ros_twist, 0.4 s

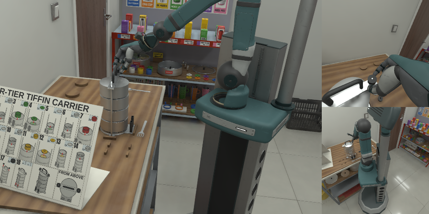R 234 -409 1148, 52 -16 -84, -29 -96 1, 17, tips 11 24 124, 15 68 125, 7 44 69. Base. Camera 1176 459 1620, -74 -51 -45, -59 80 6

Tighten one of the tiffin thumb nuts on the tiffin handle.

twist: {linear: {x: 0.004, y: -0.001, z: 0.002}, angular: {x: 0.00, y: 1.11, z: 1.24}}
gripper: {position: 0.019}
thumb: {thumb_x: 0.005, thumb_y: -0.003, thumb_z: 0.001}
index: {index_x: 0.000, index_y: 0.005, index_z: 0.000}
middle: {middle_x: -0.002, middle_y: 0.000, middle_z: 0.007}
cmd_vel: {linear: {x: 0.000, y: 0.000}, angular: {z: 0.000}}
